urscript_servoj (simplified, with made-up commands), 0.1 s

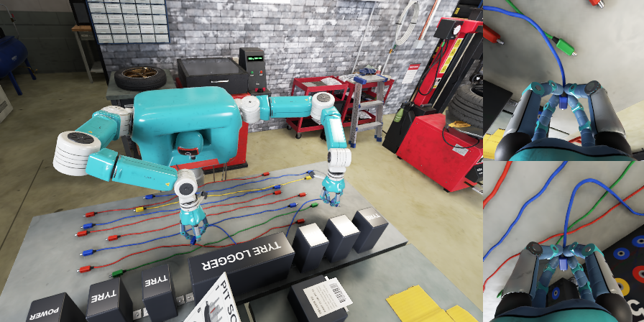R joints 102 37 -99 103 89 -61 83, 454 -62 885, 19 7 -98, 98 7 19, 12, tips 0 -10 120, 8 0 119, 0 15 122, -16 0 123. L joints 69 88 -78 98 91 -71 21, 456 491 886, 9 7 -99, -99 10 -8, 13, tips 0 11 120, 9 0 119, 0 -15 122, -16 0 122. Torso joints 401. Base. Camera 972 -126 1591, -74 30 -60, 34 94 6
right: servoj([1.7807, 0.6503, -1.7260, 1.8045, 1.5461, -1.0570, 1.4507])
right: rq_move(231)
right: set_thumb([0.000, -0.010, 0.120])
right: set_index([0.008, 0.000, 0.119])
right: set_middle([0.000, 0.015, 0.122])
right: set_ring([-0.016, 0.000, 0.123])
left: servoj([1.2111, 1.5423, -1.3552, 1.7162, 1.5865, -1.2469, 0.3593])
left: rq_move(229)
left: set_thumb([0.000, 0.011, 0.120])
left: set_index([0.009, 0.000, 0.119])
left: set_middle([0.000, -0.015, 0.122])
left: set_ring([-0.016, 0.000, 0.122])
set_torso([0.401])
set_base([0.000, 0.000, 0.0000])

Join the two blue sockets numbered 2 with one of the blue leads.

right: servoj([1.7730, 0.5472, -1.6831, 1.7329, 1.5353, -1.0390, 1.3312])
right: rq_move(255)
right: set_thumb([0.000, -0.003, 0.116])
right: set_index([-0.004, 0.000, 0.112])
right: set_middle([0.000, -0.005, 0.111])
right: set_ring([0.005, 0.000, 0.111])
left: servoj([1.1887, 1.5692, -1.3446, 1.7205, 1.5963, -1.2132, 0.1689])
left: rq_move(255)
left: set_thumb([0.000, 0.004, 0.116])
left: set_index([-0.002, 0.000, 0.112])
left: set_middle([0.000, 0.003, 0.112])
left: set_ring([0.004, 0.000, 0.111])
set_base([0.000, 0.000, -0.0003])
